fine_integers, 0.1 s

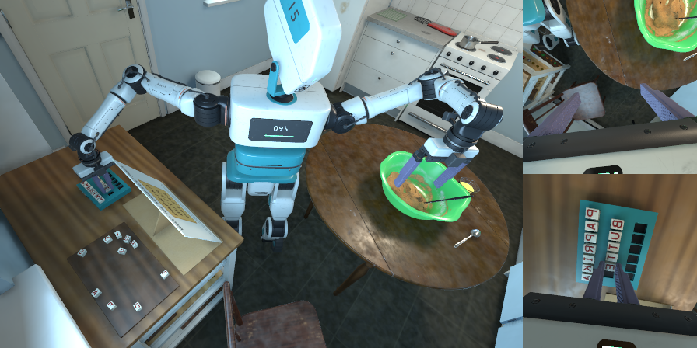R 93 -671 47, 0 0 -100, -74 68 0, 22. L 337 424 429, 0 0 -100, 0 100 0, 128. Base. Camera 805 -179 1003, -64 14 -75, 7 99 12
9334,-67116,4721,-12600,28738,-5,2173,33678,42401,42945,-11,31412,-7,12800,0,0,0

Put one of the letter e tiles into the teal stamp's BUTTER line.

9329,-67117,4619,-12601,28738,-1,3673,33689,42371,42965,-12,31413,-1,12800,-7,-9,0
